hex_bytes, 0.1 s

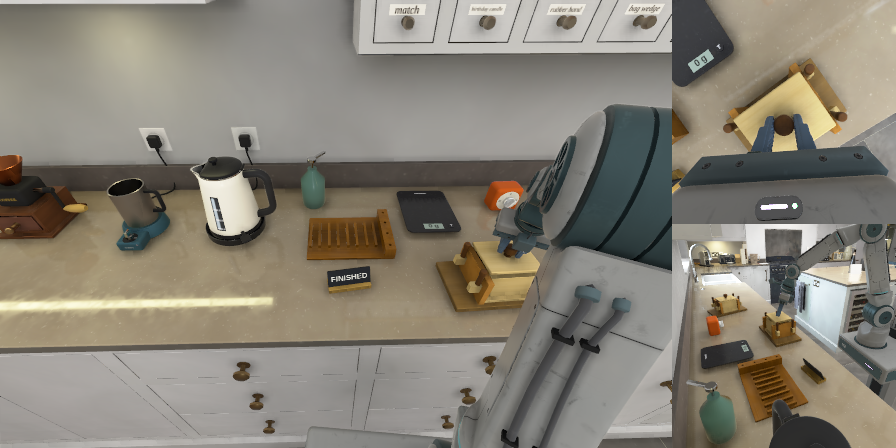R 405 492 476, 15 94 29, 89 0 -45, 27. Base. Camera 622, 0 65 76, 100 0 0

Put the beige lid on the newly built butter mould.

7F5802823800800800D8B800800800
